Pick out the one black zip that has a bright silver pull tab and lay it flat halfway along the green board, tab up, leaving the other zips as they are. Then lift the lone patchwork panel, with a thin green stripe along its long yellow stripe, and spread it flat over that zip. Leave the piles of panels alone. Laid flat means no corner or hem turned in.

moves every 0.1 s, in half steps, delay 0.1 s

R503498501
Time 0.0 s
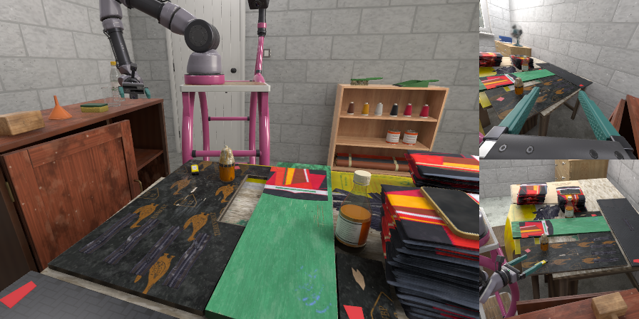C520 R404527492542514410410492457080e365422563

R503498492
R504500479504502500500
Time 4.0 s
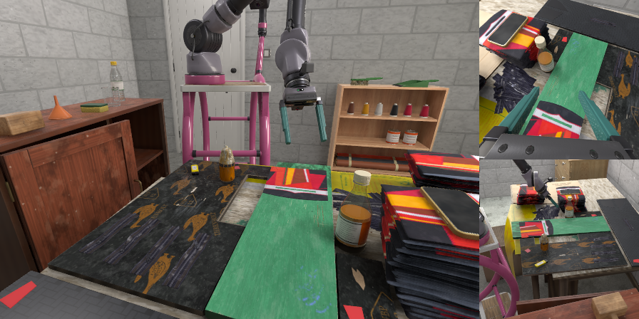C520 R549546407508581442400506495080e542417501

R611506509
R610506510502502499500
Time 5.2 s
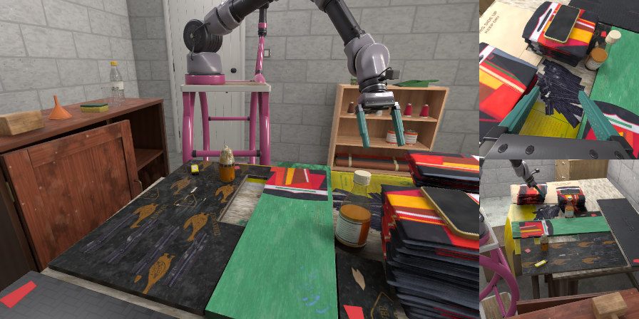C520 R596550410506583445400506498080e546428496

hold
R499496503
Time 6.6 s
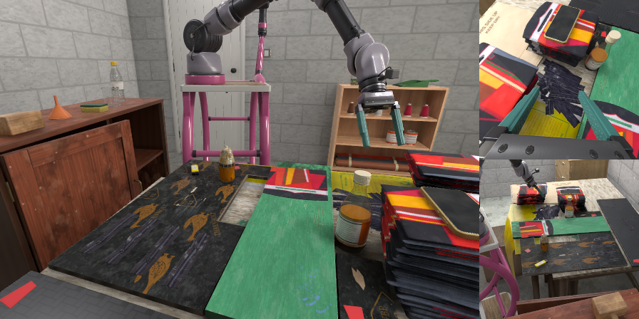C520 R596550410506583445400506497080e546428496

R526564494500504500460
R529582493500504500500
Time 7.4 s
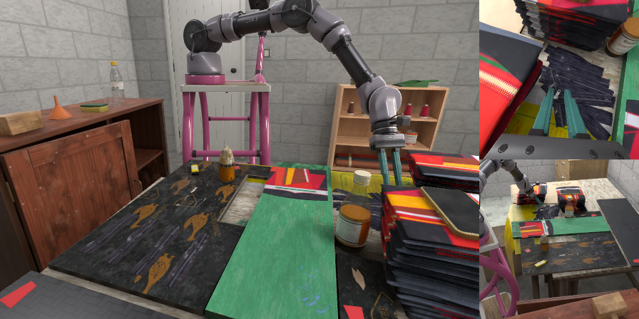C520 R607580407502584445400506504020e552462489

Re494508490
R500498500
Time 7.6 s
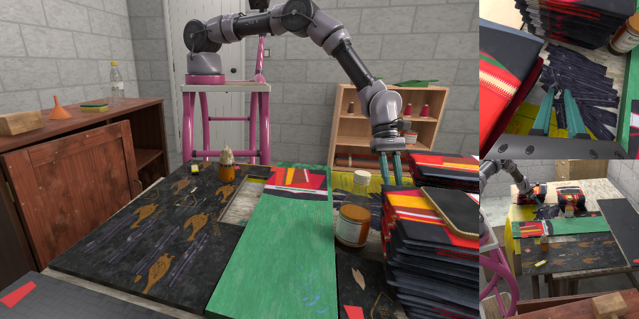C520 R608581407503584445400506504020e551463488

hold
hold
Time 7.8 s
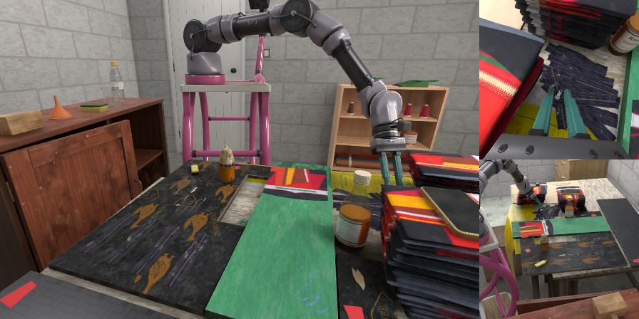C520 R608581407503584445400506504020e551463488

hold
R499504503
R501514502497500499500
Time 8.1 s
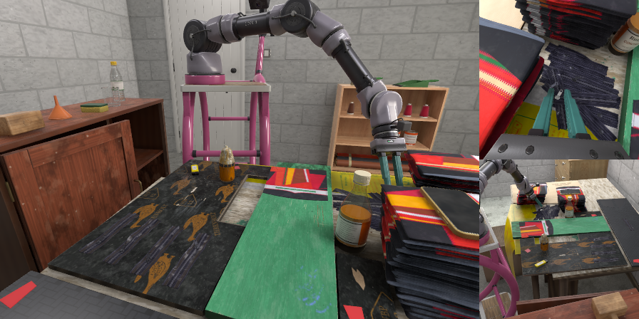C520 R608582407503584445400506504020e551463488

R503526501496500500500
R504532500496498501500
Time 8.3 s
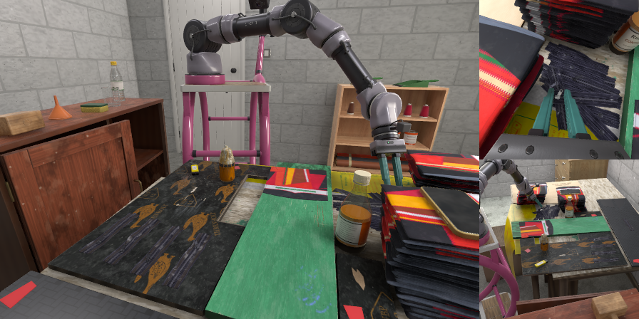C520 R609584407503583444400506504020e552466489

R502530499498498501500
R501524502
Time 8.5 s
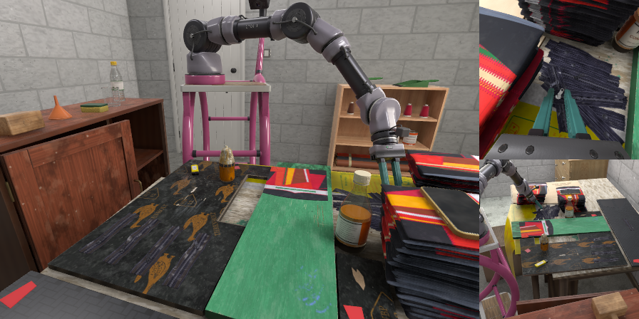C520 R609587407503583444400506503020e552469489

R499516503
R499512503500500500496
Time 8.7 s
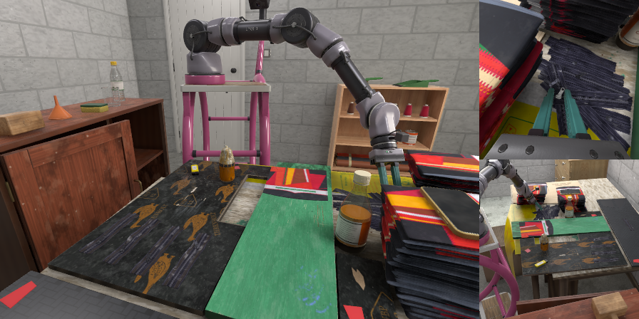C520 R609590407503582443400506503020e552472489

R498506501502500499500
hold
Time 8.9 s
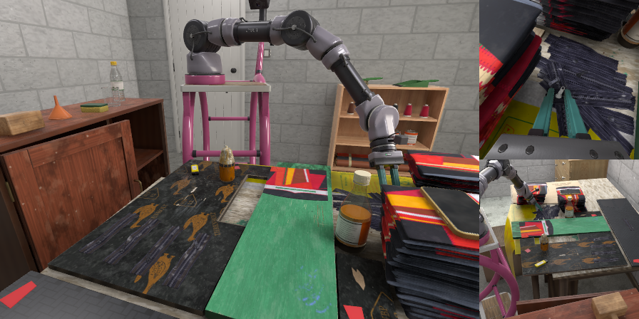C520 R609592407503582443400506503020e552473489

R500496500502500499496
hold
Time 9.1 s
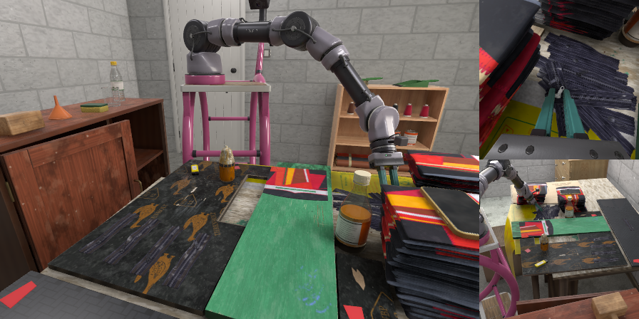C520 R609592407503583444400506503016e551473488

R498498501502500499497
hold
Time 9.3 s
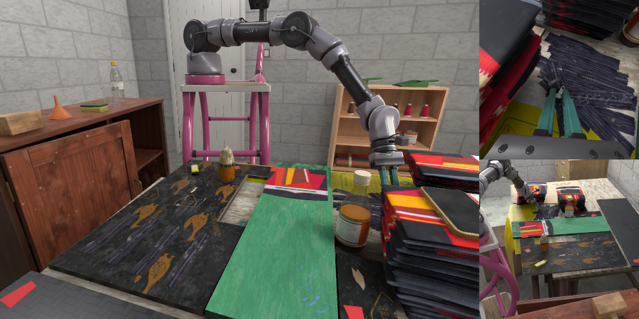C520 R609592407503583445400506503012e551473487

R498498501500500500497
hold
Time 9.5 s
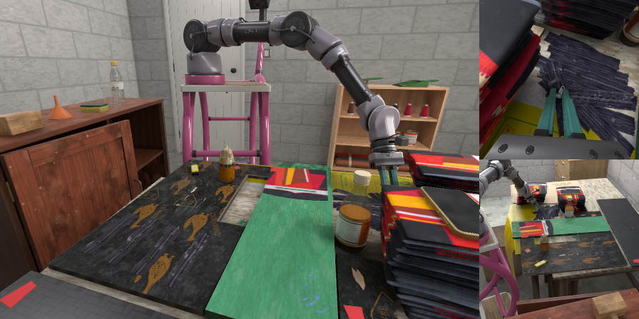C520 R609592407503584445400506503012e551473487

R498496501
R496488501
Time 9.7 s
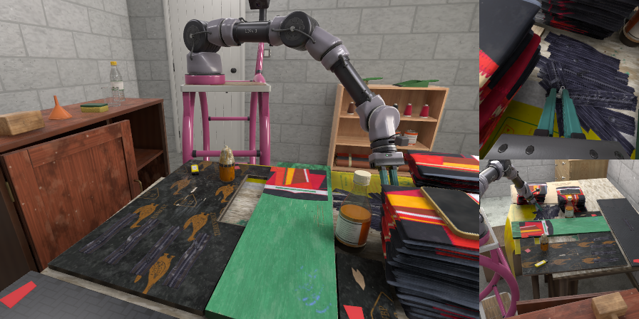C520 R609592407503583445400506503011e551474487

R496476501
R496458501
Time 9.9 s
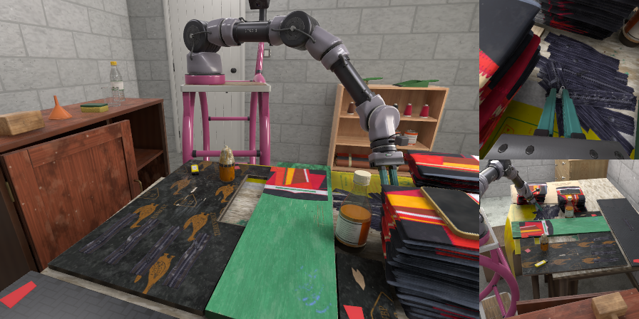C520 R609592407503584445400506503011e551473487

R494446502
R494452502
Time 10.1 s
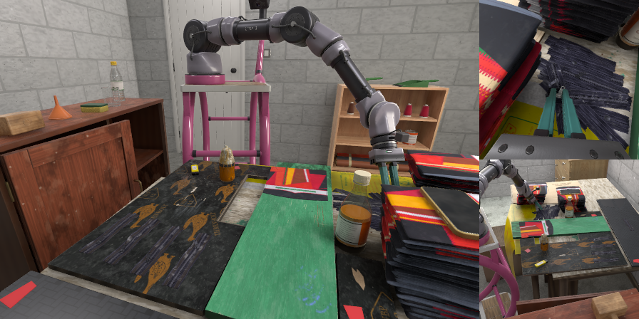C520 R609588407503583445400506503011e551469487

R494468502
R496484501
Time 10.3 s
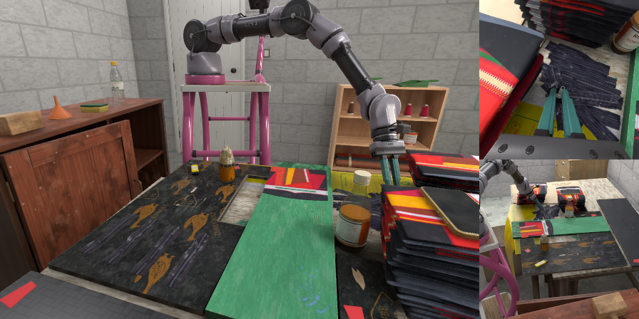C520 R608582407503583445400506503011e551462488

R498492501
hold
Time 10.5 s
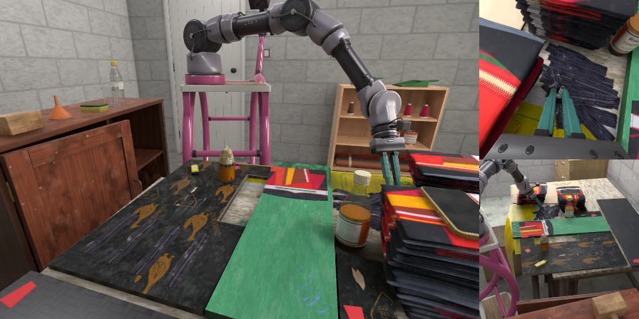C520 R608581407503583445400506503011e550462488

hold
R494484502
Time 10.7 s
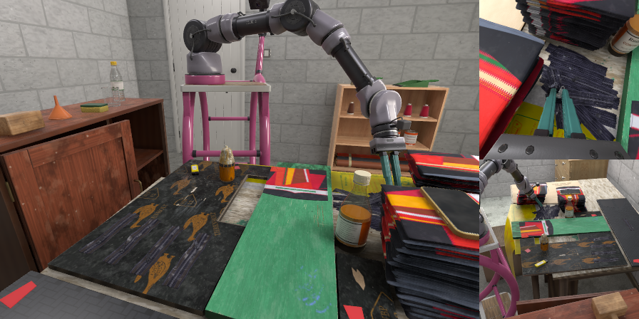C520 R608581407503583445400506503011e550462487

R486468503
R475442502
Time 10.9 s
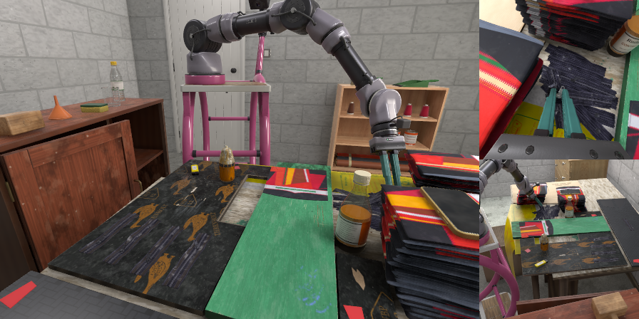C520 R607579407503583445400506503011e550461487

R464422502
R456404503
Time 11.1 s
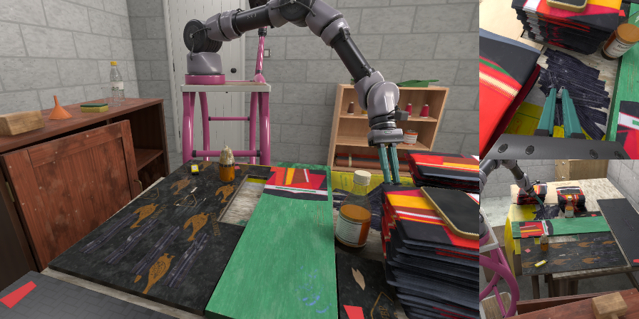C520 R604573407503583445400506503011e550454488

R449400503
R435406500501502502500
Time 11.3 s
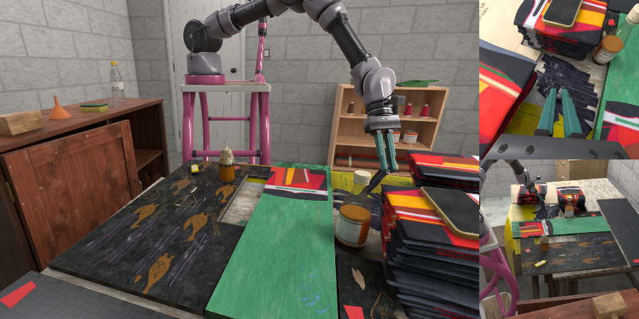C520 R600563407504583445400506503011e547444489

R419420498501506502500
R403444496501510502500
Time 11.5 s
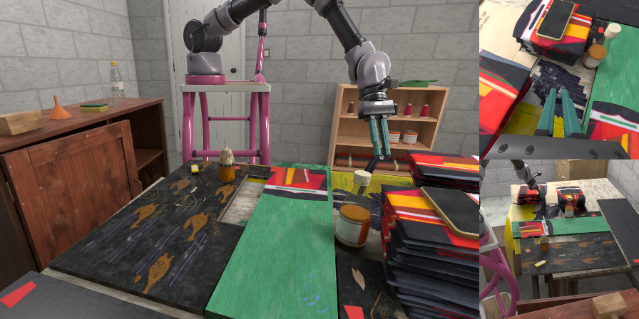C520 R592553407503583445400506504011e544433490

R393464491503510501500
R388482489503512503500
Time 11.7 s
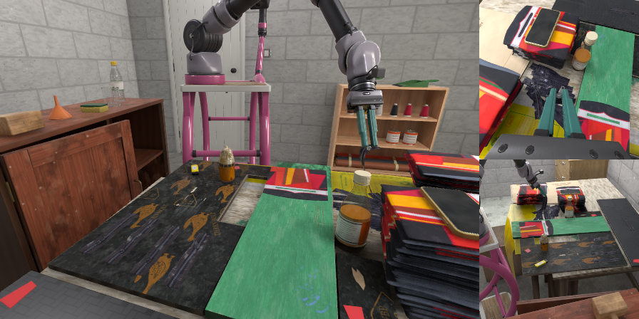C520 R582548407500584445400506508011e540424491

R385492488503514503500
R387498492503514503500
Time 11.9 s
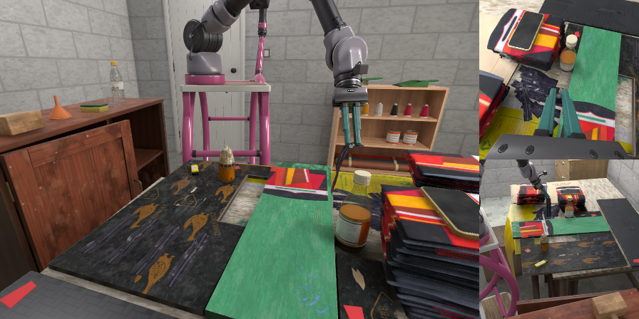C520 R570547405498584446401505512011e536419490

R383496489501514504500
R384498490501514504500
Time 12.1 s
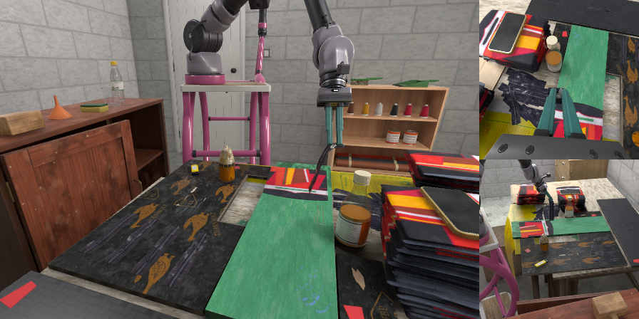C520 R558547404494585447402504517011e534416490

R387498492503514503500
R384498490503514503500
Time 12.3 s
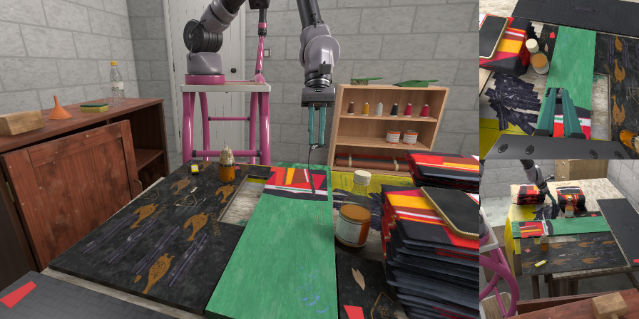C520 R543547403490585449403502523011e530413488

R388498489503512503500
R408504490503510501500
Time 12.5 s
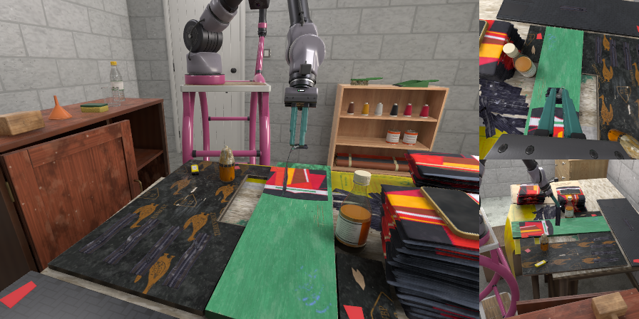C520 R534547402487586450404501527011e528413487

R433512488501510502500
R478526487
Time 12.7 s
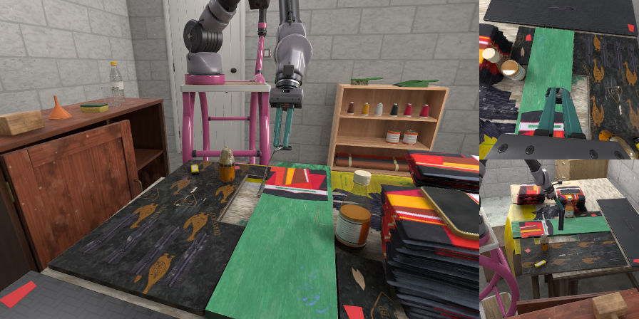C520 R524548400485586451405501530011e526412485

R515540483501504502500
R541546484e519550477
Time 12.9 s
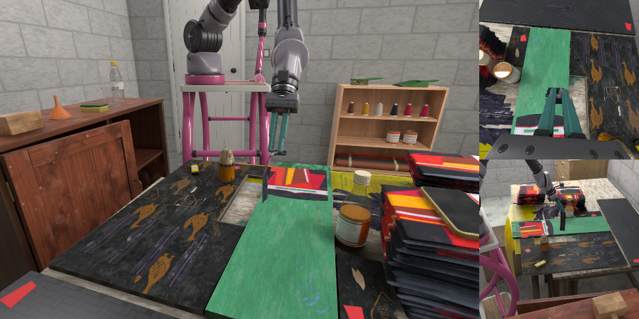C520 R524553398483586452405500532011e527417482

R551546482
R562550482
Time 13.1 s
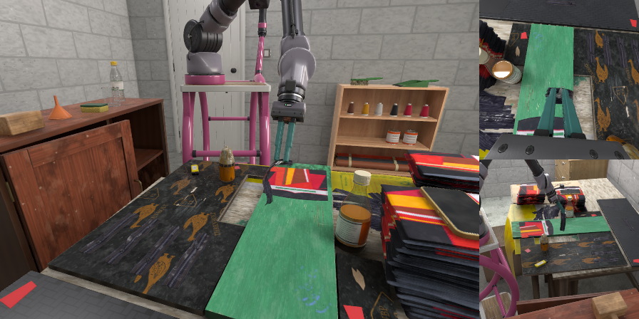C520 R530558396483586452405499533011e529422480

R563556479
R563562481
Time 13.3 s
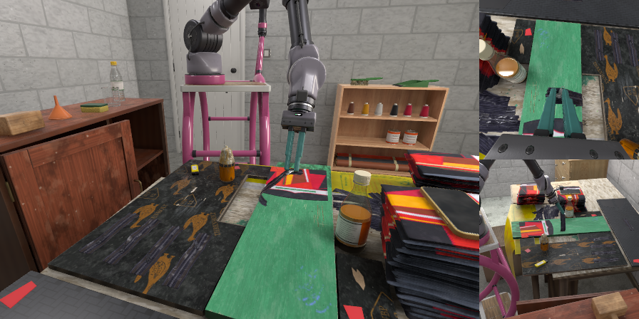C520 R536564394483586452406499533011e531429477

R560566482
R550568484
